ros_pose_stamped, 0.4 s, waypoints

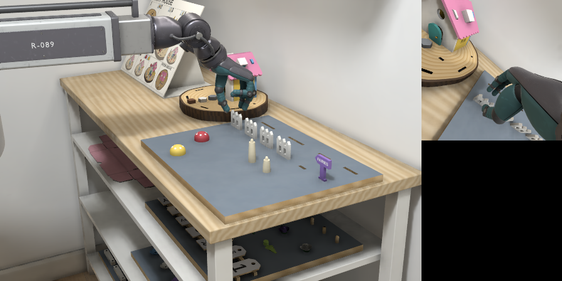R 686 -80 73, 0 -1 -100, 100 -3 0, 30, tips 15 25 122, 23 70 123, 6 70 123, -9 31 79, -18 32 71. Base. Camera 16 -1266 505, 42 83 -36, 89 -46 -3
pose: {position: {x: 0.6857, y: -0.0805, z: 0.0731}, orientation: {x: 0.717, y: 0.697, z: -0.003, w: 0.002}}
gripper: {position: 0.0298}
thumb: {thumb_x: 0.0150, thumb_y: 0.0248, thumb_z: 0.1217}
index: {index_x: 0.0234, index_y: 0.0695, index_z: 0.1226}
middle: {middle_x: 0.0058, middle_y: 0.0697, middle_z: 0.1231}
ring: {ring_x: -0.0087, ring_y: 0.0311, ring_z: 0.0785}
little: {little_x: -0.0185, little_y: 0.0317, little_z: 0.0707}
base: {forward: 0.0000, left: 0.0000, turn_left: 0.000}

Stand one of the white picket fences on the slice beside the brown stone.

pose: {position: {x: 0.6863, y: -0.0839, z: 0.0610}, orientation: {x: 0.714, y: 0.700, z: -0.001, w: 0.002}}
gripper: {position: 0.0297}
thumb: {thumb_x: 0.0150, thumb_y: 0.0249, thumb_z: 0.1217}
index: {index_x: 0.0235, index_y: 0.0689, index_z: 0.1225}
middle: {middle_x: 0.0058, middle_y: 0.0696, middle_z: 0.1231}
ring: {ring_x: -0.0087, ring_y: 0.0310, ring_z: 0.0782}
little: {little_x: -0.0181, little_y: 0.0319, little_z: 0.0712}
base: {forward: 0.0001, left: 0.0002, turn_left: 0.000}
